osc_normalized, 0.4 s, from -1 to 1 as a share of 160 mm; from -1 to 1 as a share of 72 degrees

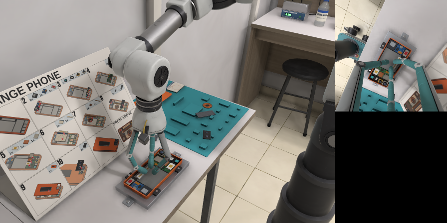R 389 214 45, 0 0 -100, 100 -4 0, 14, tips 0 -13 199, 12 7 200, -12 7 200. Base. Camera 50 680 626, 43 -70 -56, -84 -54 3

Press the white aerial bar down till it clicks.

[0.020, -0.002, -0.024, 0.000, 0.000, 0.000, 0.84, 0.000, 0.000, 0.000, 0.000, 0.000, 0.000, 0.000, 0.000, 0.000, 0.000, 0.000, 0.000]
